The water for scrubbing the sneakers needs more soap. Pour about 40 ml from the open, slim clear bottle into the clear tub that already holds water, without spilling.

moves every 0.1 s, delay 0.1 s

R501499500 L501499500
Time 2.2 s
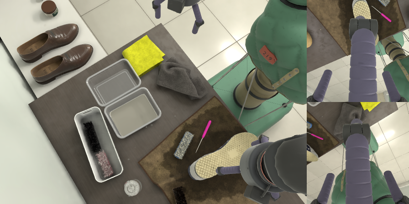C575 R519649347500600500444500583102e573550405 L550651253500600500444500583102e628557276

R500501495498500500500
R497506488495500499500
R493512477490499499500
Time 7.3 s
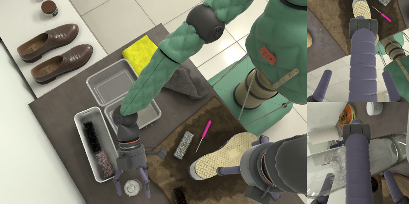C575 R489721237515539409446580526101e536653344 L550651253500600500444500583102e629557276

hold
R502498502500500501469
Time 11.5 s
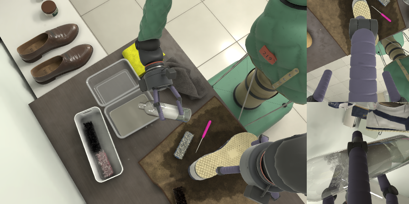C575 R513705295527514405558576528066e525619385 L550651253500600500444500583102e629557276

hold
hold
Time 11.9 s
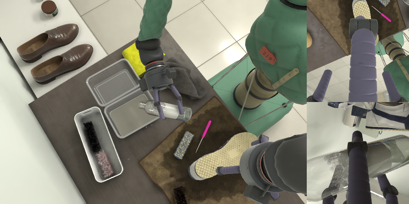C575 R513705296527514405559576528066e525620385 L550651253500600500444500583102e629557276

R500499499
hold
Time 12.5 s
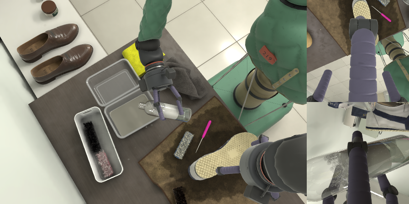C575 R513706295527514405559576528066e525620385 L550651253500600500444500583102e629557276

R501498500500499492500
R501498500499499487500
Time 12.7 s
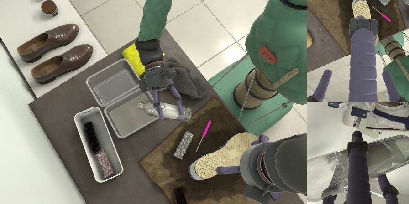C575 R513706295527514405560575528066e525620384 L550651253500600500444500583102e629557276

R501499500499500484500
R501499500498500482500
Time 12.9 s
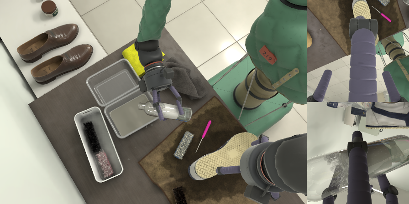C575 R513705295529511405565571528066e524622384 L550651253500600500444500583102e629557276

R501499501498501482500
R500499501498500481500
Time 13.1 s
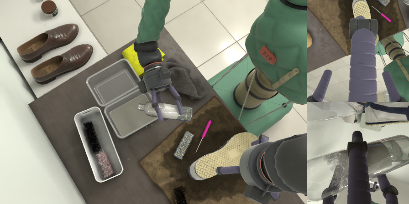C575 R513706295530507405572564527066e524625384 L550651253500600500444500583102e629557276

R499499501498500482500
R499498500498500485500
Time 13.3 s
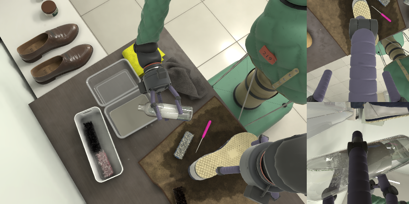C575 R513706295530503405578556526066e523627384 L550651253500600500444500583102e629557276

R499497500499500489500
R500496500499500493500
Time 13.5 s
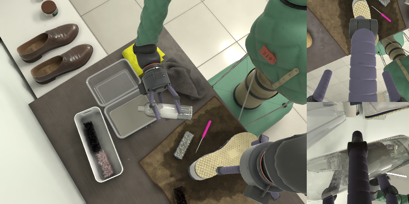C575 R513706295530500405583550526066e523629383 L550651253500600500444500583102e629557276

R501496500500500495500
R501497500500500495500
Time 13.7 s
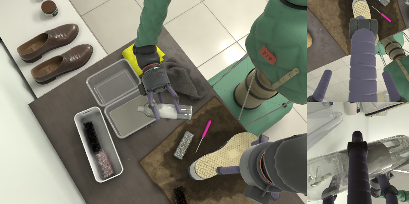C575 R512705295530498405585547526066e523629383 L550651253500600500444500583102e629557276

R500497500500500495500
R500497501499500496500
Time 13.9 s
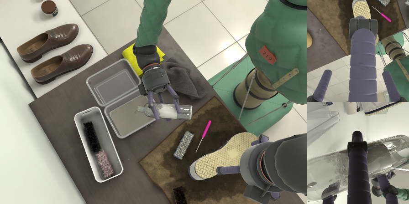C575 R512705295530497405586544526066e523629383 L550651253500600500444500583102e629557276

R499496501499500496500
hold
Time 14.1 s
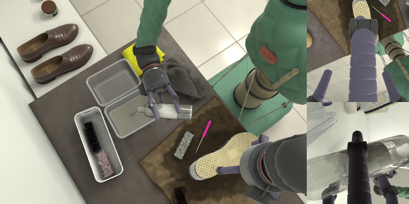C575 R512705295530496405587542526066e523630383 L550651253500600500444500583102e629557276

R500497500500500497500
R500497500500500497500
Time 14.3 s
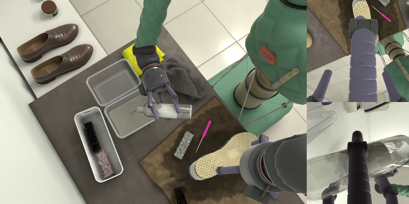C575 R512705295530495405588541526066e523630383 L550651253500600500444500583102e629557276

R500497500500500497500
R500497500500500497500
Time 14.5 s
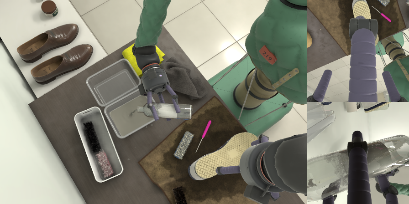C575 R512704295530495405588539526066e523630383 L550651253500600500444500583102e629557276

hold
R501498501500500498500
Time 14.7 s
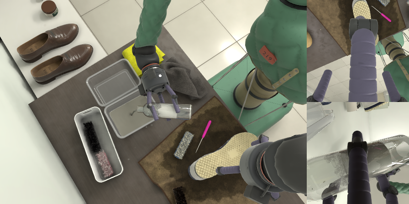C575 R512704295530494405589537526066e523630383 L550651253500600500444500583102e629557276

R501498501500500498500
R500497501
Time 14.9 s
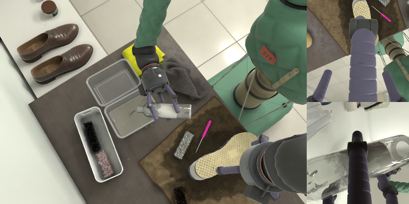C575 R512704295530494405589537526066e523631383 L550651253500600500444500583102e629557276

R500497500499500498500
hold
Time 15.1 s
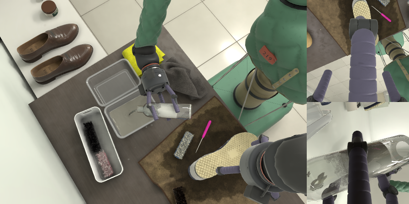C575 R511704295530494405590536526066e522631383 L550651253500600500444500583102e629557276

R501498500499500498500
hold
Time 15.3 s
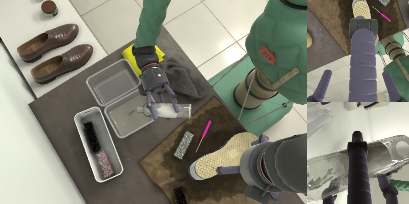C575 R511704295530493405590535525066e522631383 L550651253500600500444500583102e629557276

hold
R501498500500500499500
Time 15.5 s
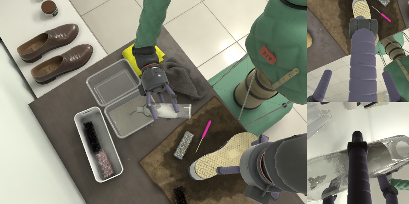C575 R511704295530492405591534525066e522631383 L550651253500600500444500583102e629557276

hold
R500498500500500499500
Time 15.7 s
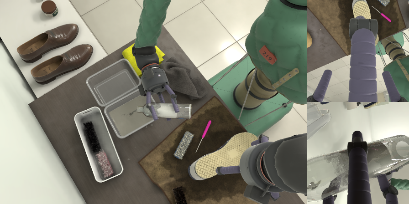C575 R511704295530492405591534525066e522631383 L550651253500600500444500583102e629557276

hold
R500497501500500499500
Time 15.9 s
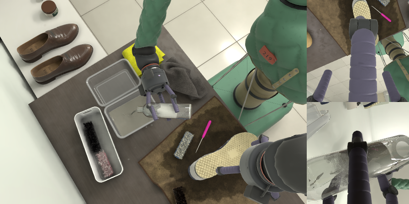C575 R511704295530492405591533525066e522631383 L550651253500600500444500583102e629557276

hold
hold
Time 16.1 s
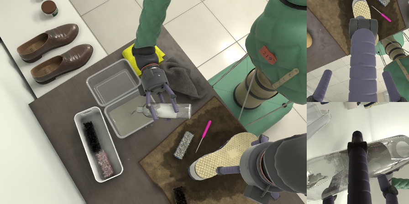C575 R511704295529492405591533525066e522631383 L550651253500600500444500583102e629557276

R501498500
R502500500500500503500
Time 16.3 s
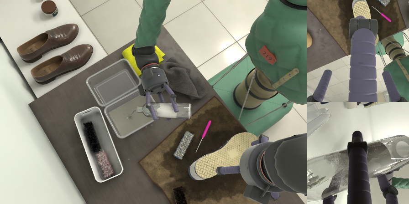C575 R511704296529491405591532525066e522631383 L550651253500600500444500583102e629557276

R504501500501500508500
R506504500502500514500
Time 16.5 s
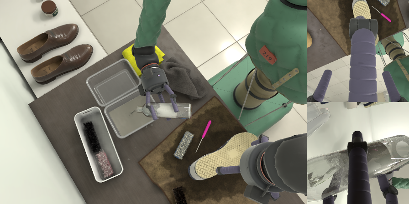C575 R511704295530492405591533525066e522631383 L550651253500600500444500583102e629557276

R506505500502500519500
R506504500502500522500
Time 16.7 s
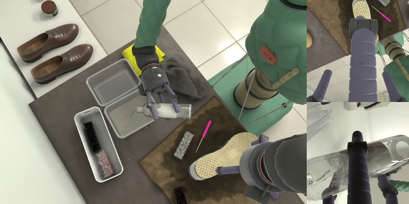C575 R512705295530495405588540526066e523630383 L550651253500600500444500583102e629557276

R505501500502500523500
R504499500503500524500
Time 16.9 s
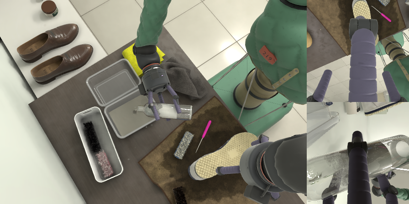C575 R513706295530500405582550526066e523628384 L550651253500600500444500583102e629557276

R503498500503500524500
R501497500503500524500
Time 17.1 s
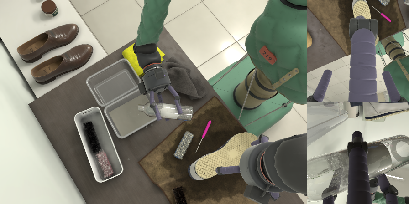C575 R513706295529505405575560527066e524624384 L550651253500600500444500583102e629557276

R500497500502499522500
R500497500501499516500
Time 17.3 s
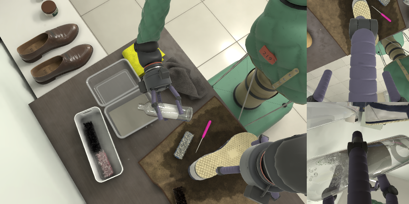C575 R513706295528511405566569528066e525621384 L550651253500600500444500583102e629557276

hold
hold
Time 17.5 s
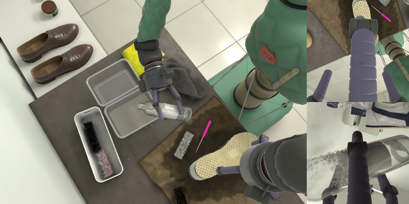C575 R513705295528514405560575529066e525620384 L550651253500600500444500583102e629557276

hold
hold
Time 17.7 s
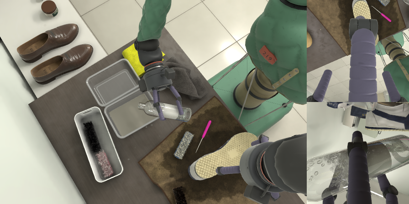C575 R513705295528515405558576529066e525620384 L550651253500600500444500583102e629557276

hold
hold
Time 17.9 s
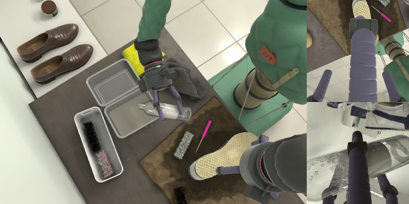C575 R513705295528515405558576529066e525620384 L550651253500600500444500583102e629557276

hold
hold
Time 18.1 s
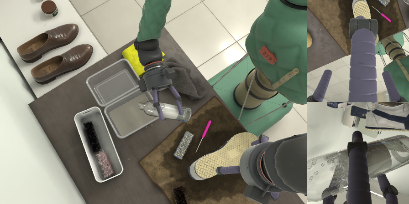C575 R513705295528515405558576529066e525620384 L550651253500600500444500583102e629557276

hold
hold
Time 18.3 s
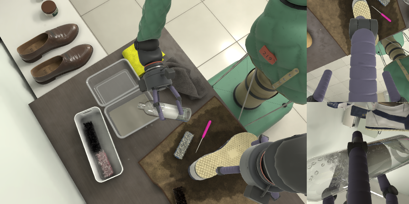C575 R513705295528514405558576529066e525620384 L550651253500600500444500583102e629557276

hold
R499498496500501504500
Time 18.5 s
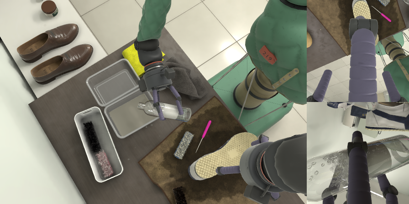C575 R513705295528514405558576529066e525620384 L550651253500600500444500583102e629557276

R497497492501501507500
R495496486501501511500
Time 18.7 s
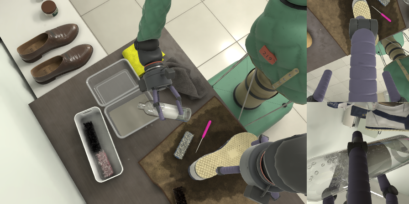C575 R513705295527515405557577528066e525619384 L550651253500600500444500583102e629557276

R493495481501500514500
R491494475501500516500
